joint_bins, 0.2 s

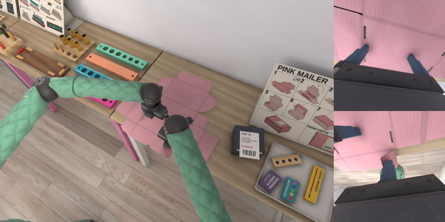R joints 95 45 -87 105 101 -87 53, 759 -152 56, -2 18 -98, 13 -98 -18, 0. L joints 88 24 -81 89 87 -97 72, 831 -3 15, 0 0 -100, 13 -99 0, 109. Torso joints 448. Base. Camera 502 -427 959, 36 37 -86, 64 -76 -7

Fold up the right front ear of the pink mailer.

119 129 130 131 127 142 128 0 128 128 128 128 128 128 128 255 128 128 128 128
